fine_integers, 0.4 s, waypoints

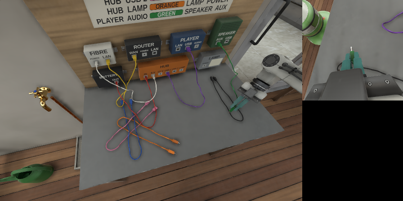R 702 -297 78, -22 50 -84, 92 40 0, 11. Base. Head -14 57. Camera 510 178 602, 53 -13 -84, -24 -97 0
70231,-29699,7752,-14386,-21996,-4224,1058,0,0,0,-2437,9953

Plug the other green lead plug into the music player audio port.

73749,-27583,14012,-19094,-18803,-5695,0,6,-1,1,-2437,9951
